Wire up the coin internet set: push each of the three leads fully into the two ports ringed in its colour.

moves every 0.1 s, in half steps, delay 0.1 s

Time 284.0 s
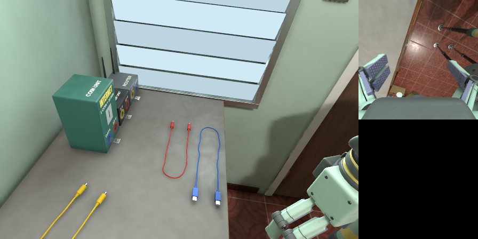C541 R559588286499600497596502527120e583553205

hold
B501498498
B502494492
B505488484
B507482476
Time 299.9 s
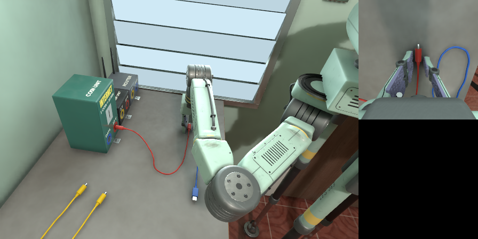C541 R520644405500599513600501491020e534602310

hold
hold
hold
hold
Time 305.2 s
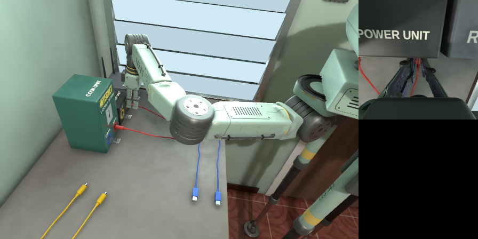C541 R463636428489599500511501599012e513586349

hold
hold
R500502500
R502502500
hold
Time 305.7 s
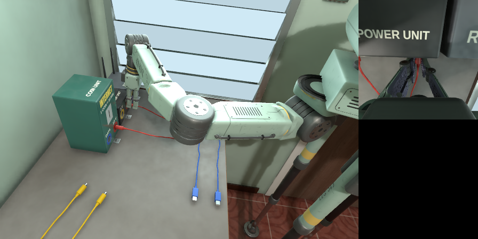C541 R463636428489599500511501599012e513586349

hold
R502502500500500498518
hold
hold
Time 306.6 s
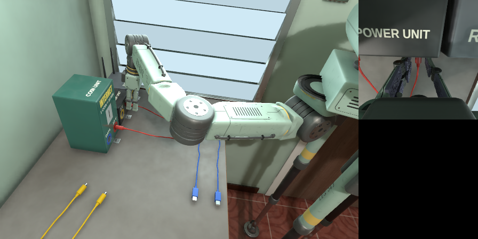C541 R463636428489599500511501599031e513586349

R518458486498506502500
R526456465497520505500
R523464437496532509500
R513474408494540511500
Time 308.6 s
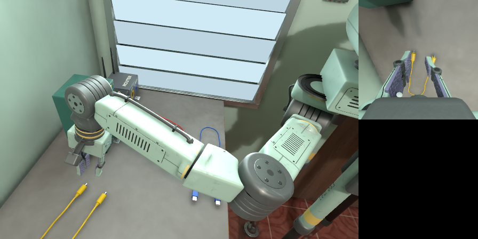C541 R447627339486599502596514476031e539585306

R463536474506516478500
R479528486504510487500
R491514496
hold
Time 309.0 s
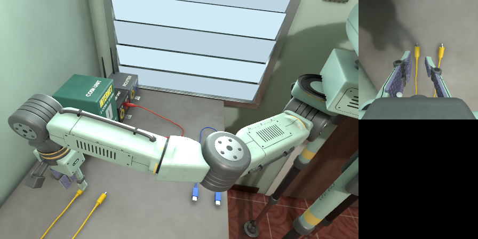C541 R440633333503600509593500464031e527587320

hold
R498514500
R496530499
R496542499
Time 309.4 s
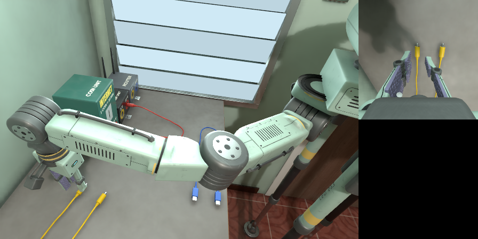C541 R439634332503600509593500464031e526588320

R498542500
R498536500
R500526498
R500514500
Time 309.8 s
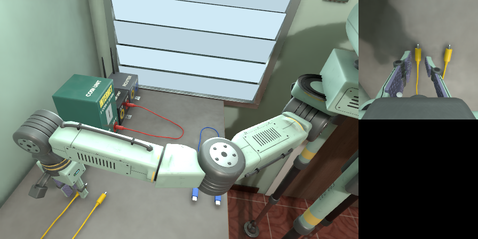C541 R439643332503600508593500464031e526593320

hold
R500504500500502500469
Re498494500
hold
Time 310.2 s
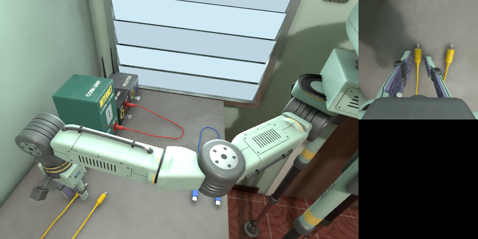C541 R439644332503600508593501464030e526593320

hold
hold
hold
hold
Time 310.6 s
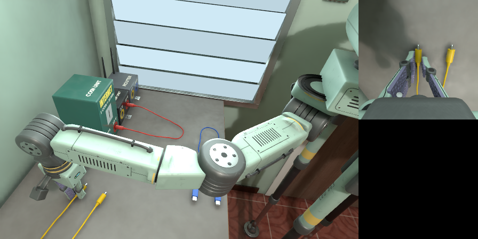C541 R438644332503600508593501463013e526592320

hold
hold
hold
R500486500
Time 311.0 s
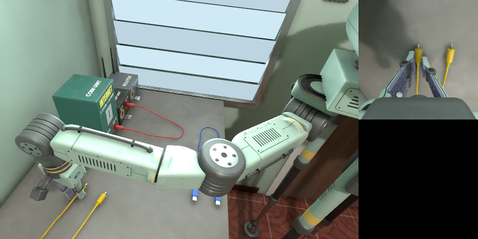C541 R439644332503600508593500463012e526592320

R502470502500498500500
R508450513499488504500
R517438525496476509500
R531432547495468517500e545468449
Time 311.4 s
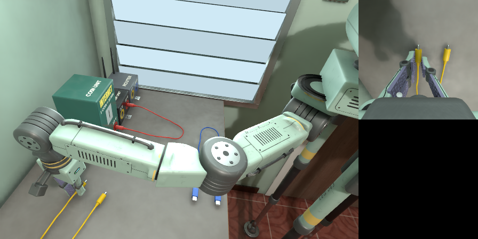C541 R439639333502600508594501467012e527590318

R547434564495464525500e560468438
R557438577495462529500e562472442
R558444583500458531500e549472458
R557454587507450525500e534474475
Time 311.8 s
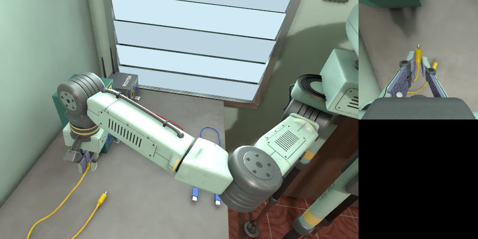C541 R448625345483598501598517491012e539584307

R556462591514440520500e520478488
R550474590521434514500e502484502
R543486588526430507500e492488510
R538498584529430501500
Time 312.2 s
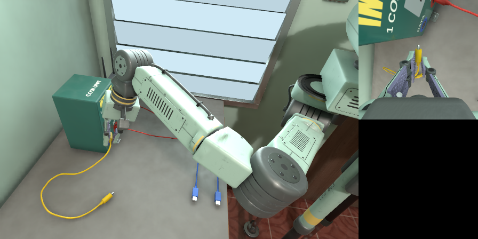C541 R460617364467594498589532532012e544579304

R538504584530430496500
R535514591529428491500
R535526597526428485500e452502548
R531540600519436480500e446500559
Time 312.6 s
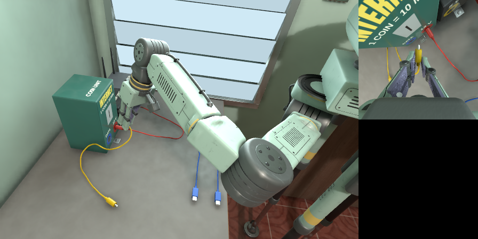C541 R468618382469595501561519577012e538579309

R527548601514442477500e442504570
R517556592510452476500e444516572
R508560586508458478500
R493552560503470485500
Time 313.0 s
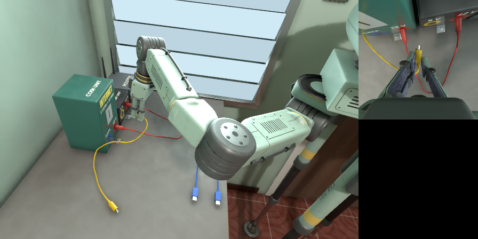C541 R473628402484599501526503597012e526580323

R480542534502484491500
R477524517
R481508506
R488500500
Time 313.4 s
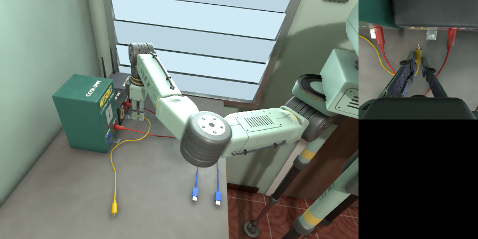C541 R470636411492600501511500599012e520585333

R492498500
hold
hold
R500500500
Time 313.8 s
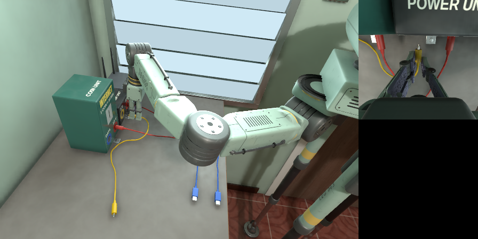C541 R468636412492600501511500599012e519585333

hold
R498500500500498500500
R496500501
R492498501500496498500
R490498502
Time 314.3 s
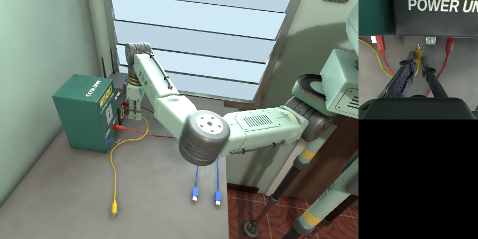C541 R468636412492600501511500599012e519585334

R488500502
R488500502
R488500500
R488500502
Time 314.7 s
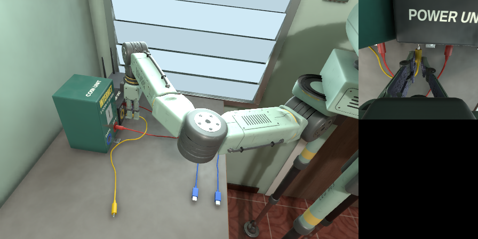C541 R466636412493600501509500600012e518585335

R488500502e499490506
R490500502500500502500e499494504
R490498500e498500502
R488500502e497498507
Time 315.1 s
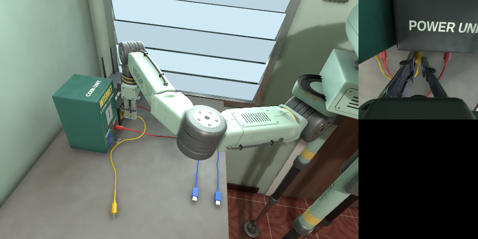C541 R463636412492600501509500600012e518584337

R486502503500500502500e497500507
R484502501501500504500
R482502501
R484502501501500504500
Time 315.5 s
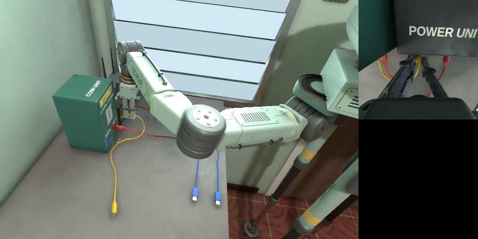C541 R462636413492600501509500600012e517584338

R484502503
R480502504
R478502502501500506500
R476502502
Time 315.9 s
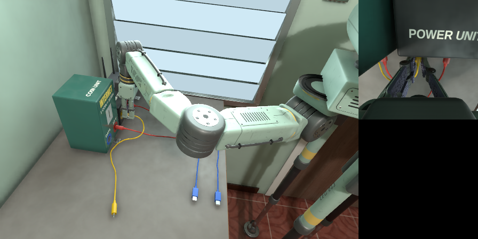C541 R461636413493600500510500600013e517585339

R476502502
R476500504
R498502500500500500500
hold
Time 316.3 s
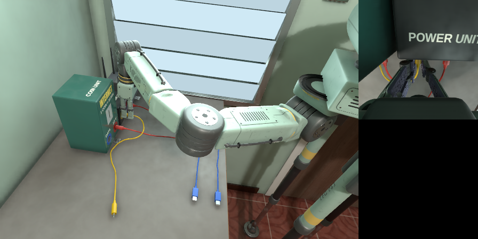C541 R461636413493600500510501599012e517585339

hold
hold
hold
hold
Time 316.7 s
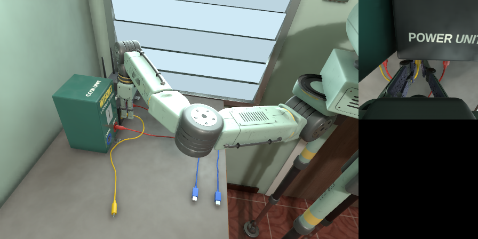C541 R461636413493600500510501599012e517585339

R500502500
R502502500
hold
hold
R502502500500500500518
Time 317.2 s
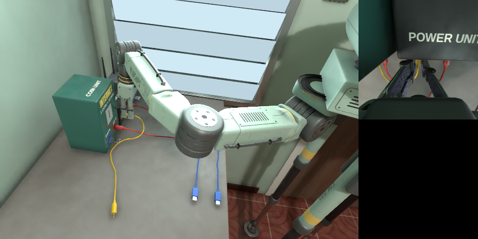C541 R461636413492600500510500599012e517585339

hold
hold
hold
hold
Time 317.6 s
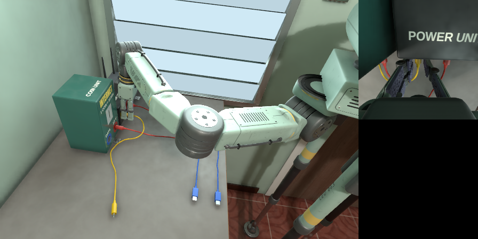C541 R461637413492600500510500599028e517585338

hold
R502498500
R506484499
R512464498
R521452484503486506500
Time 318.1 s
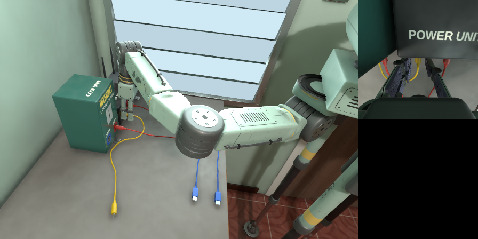C541 R461636412492600500510501599030e517585338

R531450462506468511500e532468443
R522460425510452521500
R511470394516440530500
R499484378517434527500e581504387
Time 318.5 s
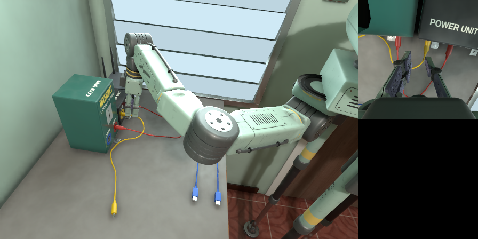C541 R466626405484599502491497599030e523579327

R497490376518432519500e578508406
R496496372518428511500e575510421
R498498370517424505500e567508436
R499500376516426499500e560506450
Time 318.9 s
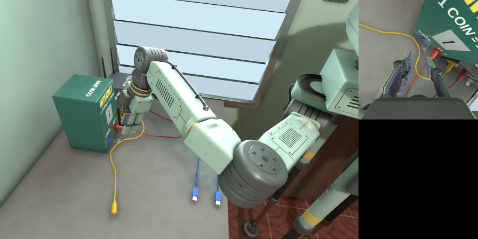C541 R466623378467594502446480582030e540581306

R499504374515426495500e553504459
R499508374512426490500e543502470
R499514378509426482500e525500483
R501522384505428473500e502496500
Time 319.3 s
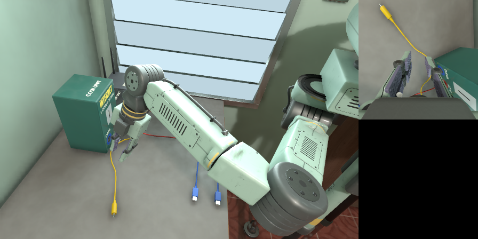C541 R466624352471596495412475539030e551582297

R502530392500432465500e480494514
R503534420496448470500e475498517
R502540445496464476500e476506515
R501528471495482487500
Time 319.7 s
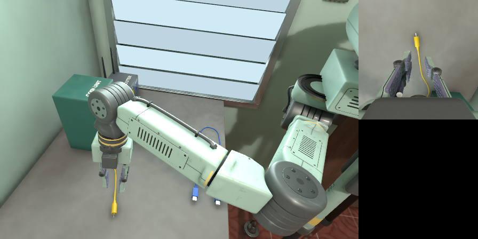C541 R466630330495599489400494493030e550582298

R500512490
hold
hold
R498516498500498500500
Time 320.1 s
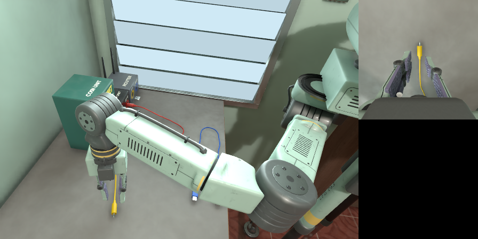C541 R466633326502599487401500485030e548583299

R496530499
R498542498500498500500
R498542498500498502500
R498536498
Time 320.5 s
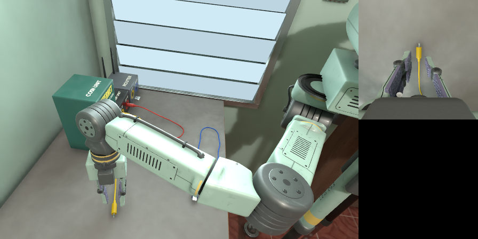C541 R466639326503599487401500484030e547586299

R500526498
R500514500
hold
R500504500500500500470
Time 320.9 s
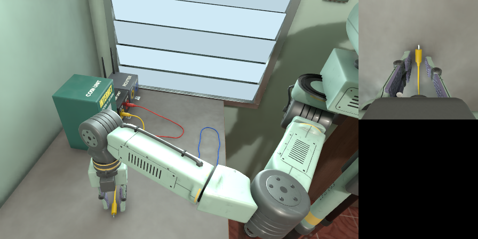C541 R466644326502599487401500483030e548589299

hold
hold
hold
hold
